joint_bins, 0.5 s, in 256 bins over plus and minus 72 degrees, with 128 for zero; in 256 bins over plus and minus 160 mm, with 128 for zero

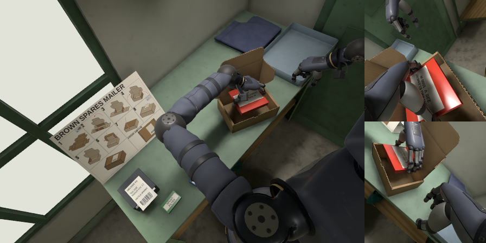R joints 78 87 -88 128 75 -46 15, 434 -293 950, 0 3 -100, 86 51 1, 29, tips 14 17 124, 16 77 126, 6 43 74, -10 40 66, -22 39 59. L joints 85 15 -99 82 108 -48 -38, 501 -84 905, 0 0 -100, 9 100 0, 96, tips 16 23 117, 21 -115 118, 4 -114 121, -13 -114 118, -32 -110 99. Torso joints 693. Camera 69 321 1712, 51 -11 -86, -43 -89 -14

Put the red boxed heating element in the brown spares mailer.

128 128 128 128 128 129 128 76 128 128 128 128 128 128 128 128 128 128 128 128 128 128 128 126 127 126 126 128 130 126 255 128 128 128 128 128 128 128 128 128 128 128 128 128 128 128 130
